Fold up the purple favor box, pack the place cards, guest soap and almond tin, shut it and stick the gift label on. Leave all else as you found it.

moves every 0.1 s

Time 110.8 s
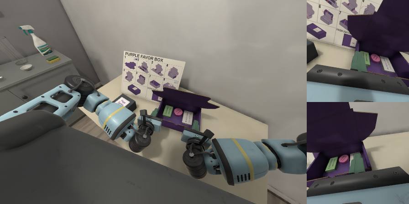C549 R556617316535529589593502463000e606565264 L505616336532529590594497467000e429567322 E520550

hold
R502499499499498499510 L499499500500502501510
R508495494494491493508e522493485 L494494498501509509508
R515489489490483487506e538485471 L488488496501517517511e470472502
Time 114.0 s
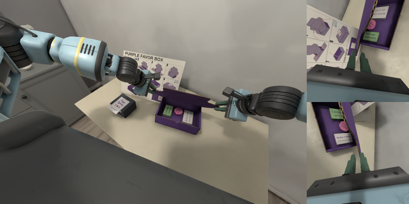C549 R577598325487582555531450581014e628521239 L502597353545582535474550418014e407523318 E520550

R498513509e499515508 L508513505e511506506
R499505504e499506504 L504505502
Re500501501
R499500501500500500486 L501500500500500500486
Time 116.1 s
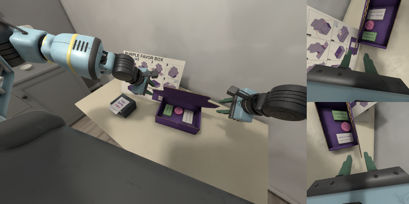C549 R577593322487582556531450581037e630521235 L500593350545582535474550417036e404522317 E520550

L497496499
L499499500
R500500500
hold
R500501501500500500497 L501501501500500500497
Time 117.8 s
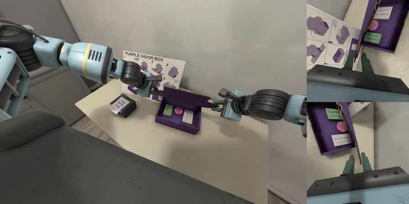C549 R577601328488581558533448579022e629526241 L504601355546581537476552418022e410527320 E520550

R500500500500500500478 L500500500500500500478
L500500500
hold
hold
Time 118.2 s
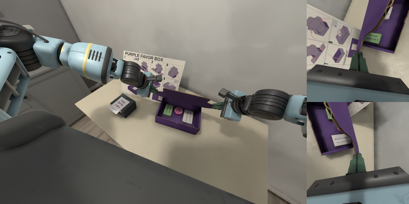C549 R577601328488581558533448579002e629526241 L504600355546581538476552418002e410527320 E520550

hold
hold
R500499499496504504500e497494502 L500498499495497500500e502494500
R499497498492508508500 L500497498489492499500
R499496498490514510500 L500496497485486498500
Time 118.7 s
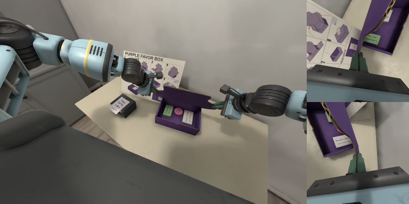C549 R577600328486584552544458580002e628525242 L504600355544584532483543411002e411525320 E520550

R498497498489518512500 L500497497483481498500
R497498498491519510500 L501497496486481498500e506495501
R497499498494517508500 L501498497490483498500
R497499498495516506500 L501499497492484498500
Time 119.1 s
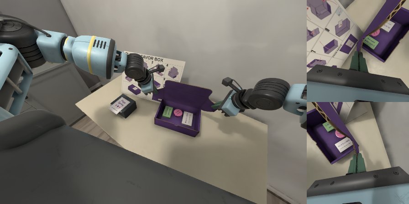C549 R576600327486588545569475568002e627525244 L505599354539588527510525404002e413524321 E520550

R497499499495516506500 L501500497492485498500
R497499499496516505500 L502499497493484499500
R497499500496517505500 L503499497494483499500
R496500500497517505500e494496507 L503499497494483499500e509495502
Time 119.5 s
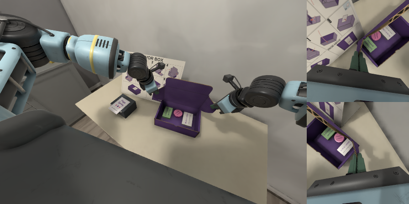C549 R574599327490590543585485550002e625524246 L506599352535590527534515407002e416524322 E520550

R496500501497516504500 L503499498495483499500
R495500500498516504500 L503500497496484499500
R495500500499516503500 L504500497497484498500
R494500500499516503500 L504500496497484498500
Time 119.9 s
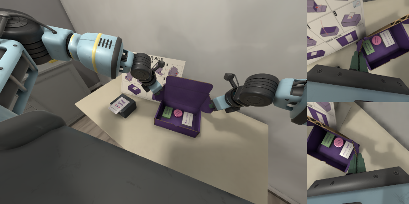C549 R572598327495590543595490531002e623522248 L507598351531590531553510416002e419522322 E520550

R494500499499517503500 L505500495497483498500e513497502
R491501499500522504500 L507500494498478497500e517494502
R488501500501528504500e486497516 L509501492498472496500
R486501501501531505500e482496519 L511501492498469496500
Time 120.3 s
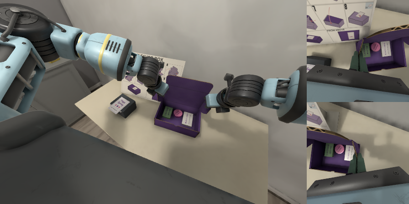C549 R568598327508590543599496491002e618521253 L510598348522590539583504444002e426521323 E520550

R486501502501531505500 L512500493497469496500
R486501504502530505500 L513501494498470495500
R487502504503527504500 L512502494500473495500
R491501502502515503500 L508501495500485497500
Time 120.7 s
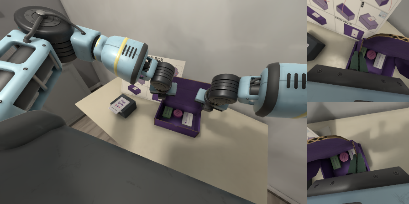C549 R563599328522589540586502450002e610523262 L514599346509589545599498484002e437522325 E520550

R496501501500504501500 L505501497499496499500
L503500498
hold
R497501500501498500500 L502501498500502499500
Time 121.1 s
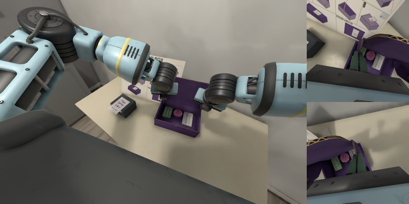C549 R563599328522589540585502448002e609523263 L515599346508589545599497486002e439522325 E520550

R496504497504498499500e498498501 L501503495504502498500
R495507492509498497500 L499506491509502497500e501500500
R493513486516497493500 L496512485517503494500
R493518482522497491500 L495517481522504493500
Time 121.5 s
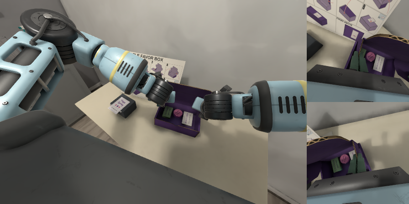C549 R562603324528577557586506450002e609523263 L513602342515577562599494484002e439523325 E520550

R493518484521496491500 L495517483522504493500
R496516488516495492500 L497515488517505496500
R498514491513495492500 L497513491515505497500
R498514491513495492500e497532506 L496513491516505497500e505531502
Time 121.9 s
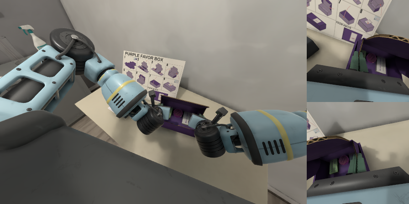C549 R561608319532558575589508456002e607533267 L511608338522558578597493478002e443533326 E520550

R499515492513496491500e499539503 L496513493516505497500e502539502
R500516492513496491500e498540501 L497514494516504498500e501540500
R500516493514496491500e497539499 L497514495516504498500e501539497
R500515494513497492500e496536498 L496514495515504497500e500535496
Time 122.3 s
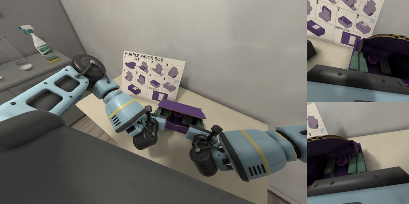C549 R561615316533534588593504463002e606550268 L509615335529534589595497470002e444550326 E520550

R500510496508498495500e497524498 L497509496509502498500e500523497
hold
R501501499500500499500
L500500500
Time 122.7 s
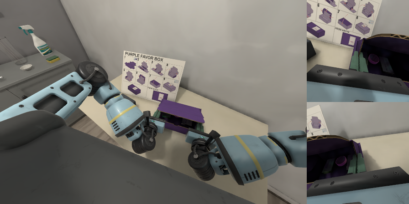C549 R560617315533529590593503465002e605555267 L508616334530529591595498469002e444556326 E520550

hold
R500501500500500500512
hold
R500500500
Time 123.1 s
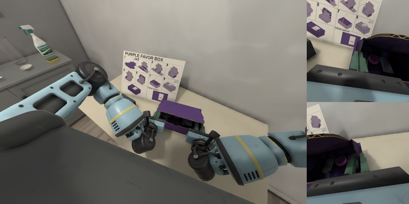C549 R560617315533529590594502465014e605556267 L508616334531530590595497469002e444556326 E520550

hold
R499498497499500501500
R493493480493500503500e510505491
R488488465487500507503e517503486
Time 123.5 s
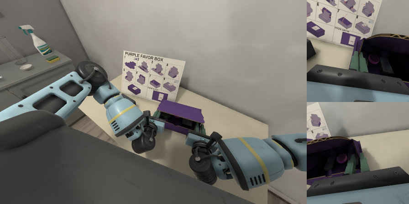C549 R558615309532537587593503464017e607556265 L508616334531530590595497469002e444556325 E520550

R497490471486496517500
R508492484488493527503
R512494491490492531500
R512494492490492531500
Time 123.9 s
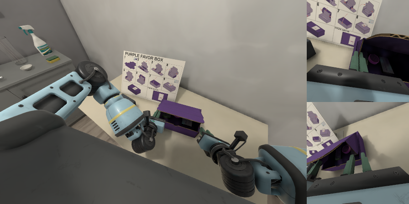C549 R561612302504560580589533470020e626550247 L508616334531530590595497469002e444556326 E520550

R511494492490492531500e539490425
R509493492490492531505e530500424
R508492493490492531500e518496438
R506491496490492531500
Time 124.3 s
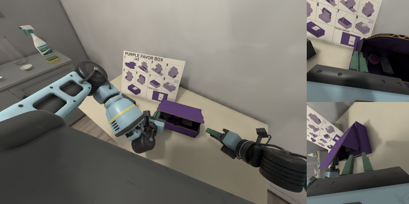C549 R565609298466565568569566471025e639546218 L508616335531530590595497469002e444556326 E520550

R504492498492494526503
R502493501496497516500
R500496501498498508500
R499498500497498506500
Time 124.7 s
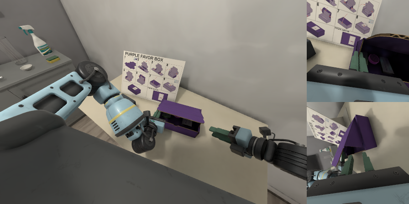C549 R566606298449559562554579469028e640541212 L508616334531530590595497469002e444556326 E520550

R499498500497498507500
R499498500498498507500
R498498500498498506500
R500497500498499506500
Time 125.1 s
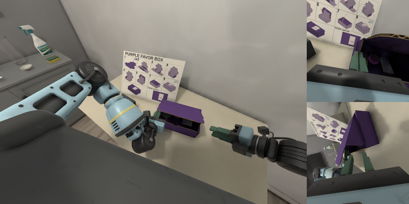C549 R565606298442556559547582468028e639534215 L508616334531530590595497469002e444556326 E520550

R501496501499499506500
R501497501499499506500e498493504 Le500502500
R499497500497497509503e499498502
R497494499492494519500
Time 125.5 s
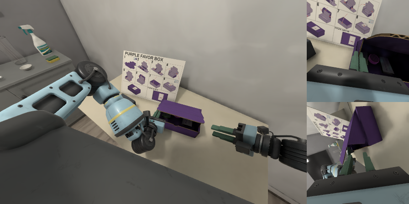C549 R565603298432549555536587466031e638529218 L508616334531530590595497469002e444555325 E520550

R495489501489493528500e498508511
R494486503489492532500e499519513
R494486503489492533505e498524516
R493487503489492534500 L500501500501500500500
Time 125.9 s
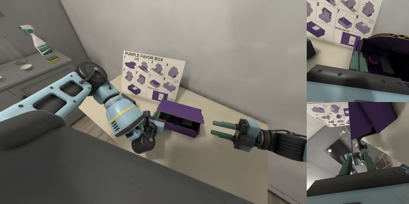C549 R563599300412524541502589454036e637536224 L508616334531530590595497469002e444556326 E520550

R493485504491493530500
R496492502494496518500
hold
R500499500500500501500
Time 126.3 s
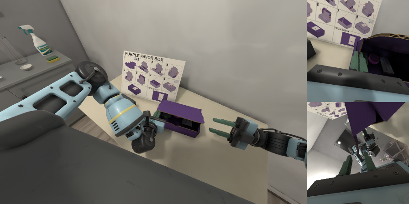C549 R561595301406500534481582446036e636542230 L508616334531530590595498469002e444556326 E520550

hold
R497500501500500500497 L500500500
R485500504500500500497
R474499508499500500497
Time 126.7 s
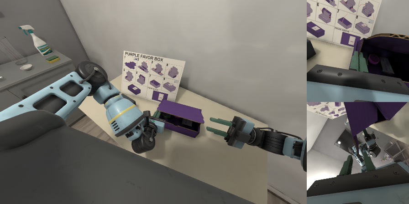C549 R557595302406500534481582446032e635543231 L508616334531530590595498469002e444556326 E520550

R472499509
R479500507
R489500503
R497500501
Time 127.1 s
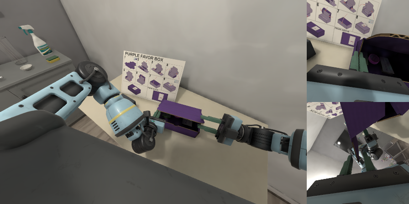C549 R549594305406501534481581445032e633544236 L508616334531530590595498468002e444556326 E520550

hold
R500500500500500500490
hold
hold
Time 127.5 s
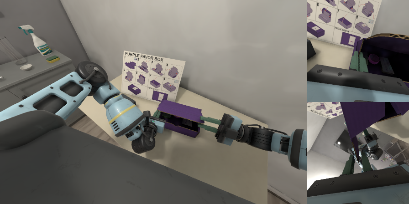C549 R549594305406501534481581445022e633544236 L508616334531530590595498469002e444556326 E520550

hold
R500500500501500500478
hold
hold
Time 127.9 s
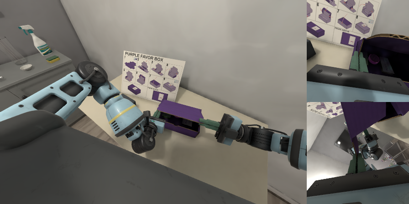C549 R549594305406500534481582446002e633544236 L508616334531530590595498469002e444556326 E520550

hold
hold
R500500500499500500500
hold
hold
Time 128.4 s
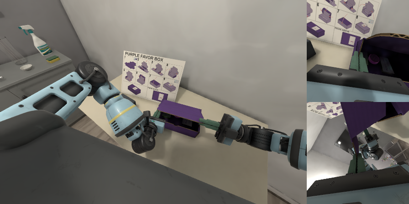C549 R549594305406500534480581445002e633545236 L508616334531530590595498469002e444556326 E520550

L500500500501500499512
hold
hold
L500500500500500500500
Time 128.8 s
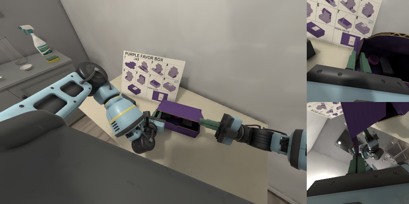C549 R549594305406500534480581445002e633545236 L508616334531529591595497469014e444556325 E520550

R500500499500500499500 L498498495498500501500
R500501499502500499500 L492492478492500503500e486504500
R500502499505500498500 L485488467486501505500
R499503498510500496500 L479491480484505505500
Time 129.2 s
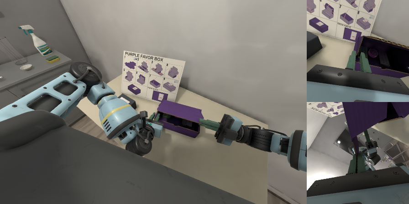C549 R549595304406500534481584448002e633545236 L505614326530541586595497468014e439556326 E520550

R499505498515500494500 L476495500483508504500e441477498
R499508498522500491500 L473497508483509503500e427476491
R499510498528500489500 L475494508484511504510e431475484
R500512498532500488500 L486484508485516509500e447459484
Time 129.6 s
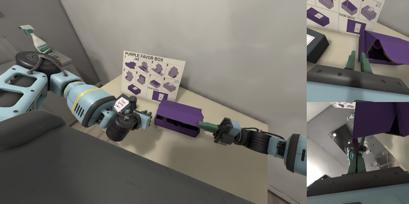C549 R549598303406500534492597477002e634550234 L494612327537563568590494457016e412546322 E520550

R501514500534500487500 L497475507487520513518
R502514502534501487500e499515497 L501472506489521515500
R501514503534501488500e498515498 L501474506489520515510
R501513504533500488500 L502477505489519514500
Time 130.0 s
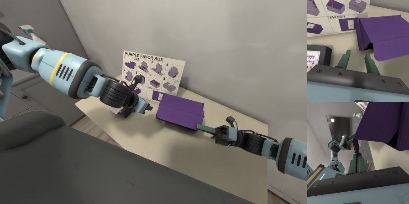C549 R549605304406500534512594532002e633557233 L494599331539583540571500430044e402523316 E520550

R502512505531500488500 L505480504490518513500e507476496
R503511507532501488500 L509484502491520513507e511488501
R503510509533501488500 L513490499494524514500e520491506
R503510508530500489500 L517494496497526514508e528490508
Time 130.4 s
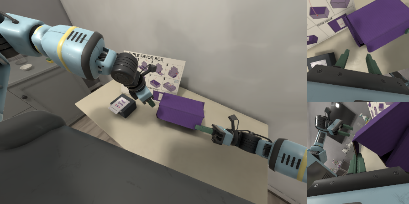C549 R550610307406501534526565571002e631563233 L498592331531593519544503410058e408515316 E520550

R504505509526500491500 L521496495498527513500
R503506506519500493500 L523501494498528513508
R501501503510501497500 L524500494499527513500
R499499498497500502500 L524502493499526513508
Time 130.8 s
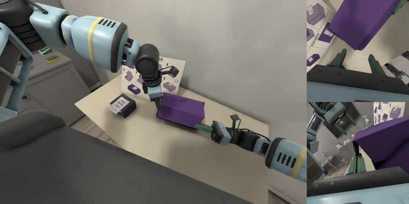C549 R551611309406501534531546583002e630566233 L507591329519598507509505401067e424512320 E520550

R498495493482500507500 L524502493499527513500e544499505
R496491490471500511500 L526502493498525512505
R496489489466500513500 L532504491497520510500
R497491492471500511500 L540508487496514508500
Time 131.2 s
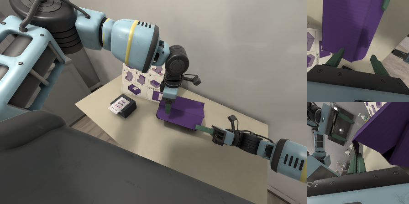C549 R550608306406500535522578559002e632562232 L519593326502600499472500404080e445515322 E520550

R499495496486500505500 L549509483495507504500e556514495
R500497498491499503510 L551516481494502503500e556517491
R499493497482499506500e501488504 L544525483493500502500
R501490496477500508510e502485501 L531525488494499502500
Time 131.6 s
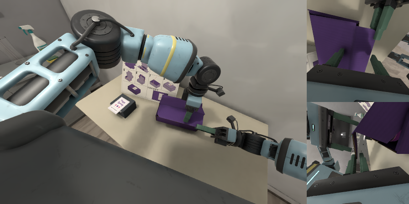C549 R549605304406501534514592537012e632558232 L540600318496599490466489407080e469523319 E520550

R506492495482500507500e504488496 L514514495
R520496492490500504500e506490490
R541500490496500500500e509489482 L499501500500500499500
R553505501498501494500e508489482
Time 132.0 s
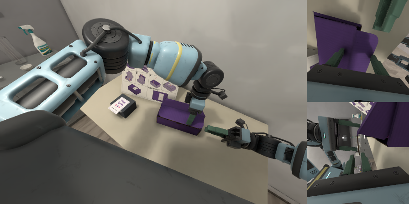C549 R562604301406502535510598519020e635553228 L544603317495599487467487407080e474526318 E520550

R549513525496504485500e501489501
R539518546494505479496e494485520
R530521556493505477500e487489535
R525523559493506477500e482491540
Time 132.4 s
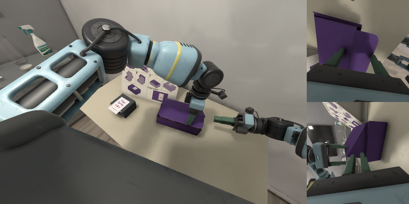C549 R579612321414533539539592509016e633548234 L544603317496599487467487407080e473527318 E520550

R523522561494507476500
R510523557495506479500
R486522549497504485500 L500500500
R463523539498502491497
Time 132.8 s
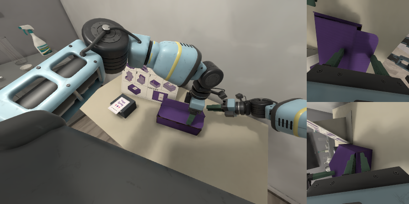C549 R578621343429557542562578500014e621546254 L544603317495599487467487407080e473526318 E520550

R449521529499501496497
R450517517 L500502500505500498500
R460515503 L500505500515500495500
R472516495 L500508500523500492500
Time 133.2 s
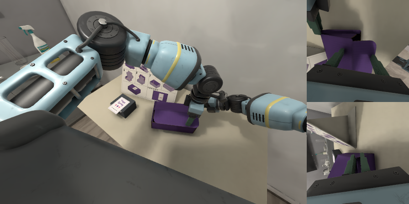C549 R562624351430557543563578499015e612549264 L544605317500600503467503406080e473524318 E520550

R486515493 L500509500525500490500
R491515493 L500509499525501490500
L500508500524500491500e517478483
L500507502518500493500e515485486
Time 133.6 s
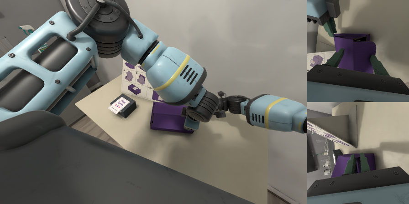C549 R561624350430556544562578499016e612549264 L543609316514591538469541414080e476513313 E520550

R493515493 L502507507507500497500
L504506512495500502500
R492514492 L505504517484499507500
L506500519478499509500
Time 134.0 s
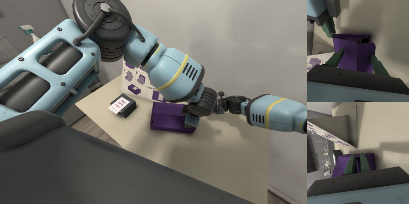C549 R561624350430556545562578499016e612549263 L545611320508596526468528409081e476516314 E520550

L507497519479500508500
L506498516483500505500
L504502513488500503500
L503507509494500501500
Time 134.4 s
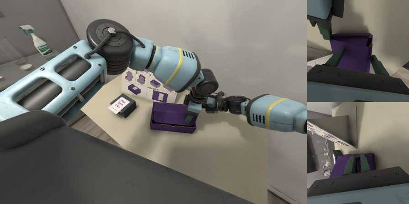C549 R561624350431556545562578499016e612549263 L547611325500600503466503406081e475527317 E520550

L502513505
L501517501502500499500
L500517498505500498500e502501499
L499516497506501497500e502495498
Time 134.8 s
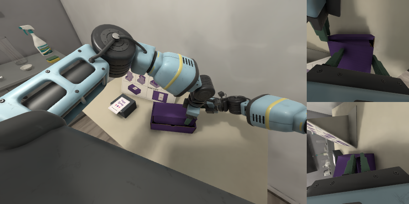C549 R561624350431557545563578499016e612549263 L547617325503600509467509406081e476529318 E520550

L499513498506501498500
R493514493 L498508496503500499509
R493514495 L497505492497500501500
R494514497 L495504491493501503516
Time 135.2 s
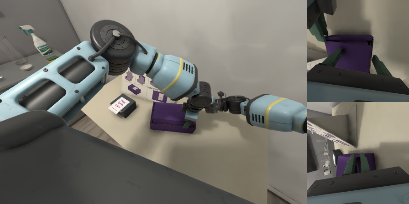C549 R561624350430557544562578499016e612549264 L546619323504599512467512406097e477527317 E520550

R496514500 L495506489491501504500
R497514502 L496508492492500503504
R497514504 L497511493492500503500
R498513505 L499510497494500502500
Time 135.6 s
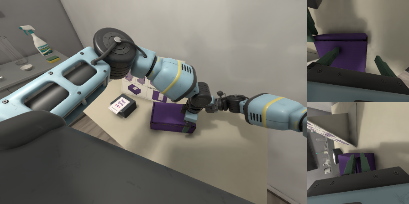C549 R561624351429557541562578500017e611550265 L545621320501600503466504406108e476531318 E520550

R499513506 L499509499
L499510499
R499513506 L499510499496500502500
hold
hold
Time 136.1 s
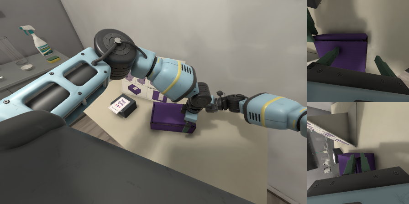C549 R561625351428557541562578500017e610551266 L545621321502600504467504406108e477532319 E520550

R500506503
R501499501
R504496502
R508494504
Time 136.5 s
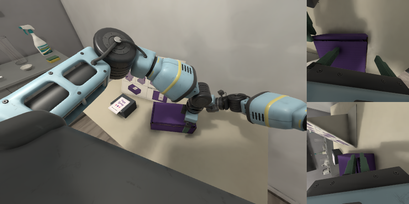C549 R562623351430558542564577499013e611548264 L545621320502600504467504406108e476531318 E520550

R514494502500500500500
R515494501
R509497501
hold
